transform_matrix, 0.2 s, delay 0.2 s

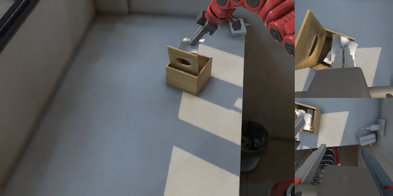R 613 -397 341, 0 0 -100, -19 -98 0, 80. L 678 -226 169, 47 -14 -87, 3 -98 18, 2. Camera 583 722 929, 19 -64 -74, -97 -21 -7
right matrix: 0.982 -0.190 -0.001 0.613 -0.190 -0.982 0.002 -0.397 -0.002 -0.002 -1.000 0.341; gripper: 0.080
left matrix: 0.881 0.029 0.472 0.678 0.109 -0.984 -0.142 -0.226 0.460 0.177 -0.870 0.169; gripper: 0.002

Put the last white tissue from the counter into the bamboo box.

right matrix: 0.982 -0.190 -0.001 0.613 -0.190 -0.982 0.002 -0.397 -0.001 -0.002 -1.000 0.341
left matrix: 0.881 0.029 0.473 0.680 0.112 -0.982 -0.149 -0.219 0.460 0.184 -0.869 0.157; gripper: 0.001
